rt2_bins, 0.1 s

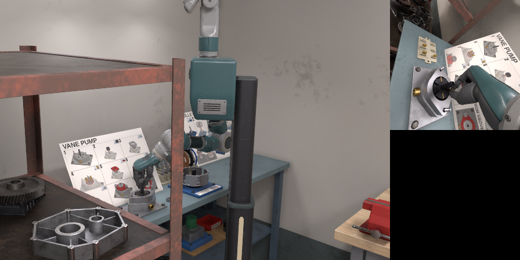R 301 -10 93, 12 -15 -98, 96 27 8, 0, tips 15 40 124, 16 53 125, 7 45 63, -11 42 56, -22 42 51. Base. Camera 49 1605 706, 3 -97 -23, -100 -3 3

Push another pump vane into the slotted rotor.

0 128 128 127 121 126 128 255 128 128 128 128 128 128 128 128 128 128 128 128 128 128 128 128 128 128
